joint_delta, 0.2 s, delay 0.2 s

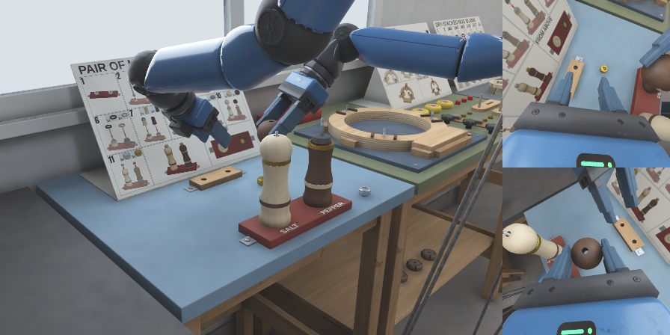R joints -19 3 91 36 -66 123, 491 56 142, 25 66 -71, 94 -35 0, 54. L joints 6 26 53 46 -79 85, 602 111 111, 12 -70 -71, -99 -17 0, 49. Torso joints 824. Base. Camera -141 687 422, 68 -63 -38, -67 -74 0

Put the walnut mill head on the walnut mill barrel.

R512423689487399557490 L425464469519600502500 B500500500
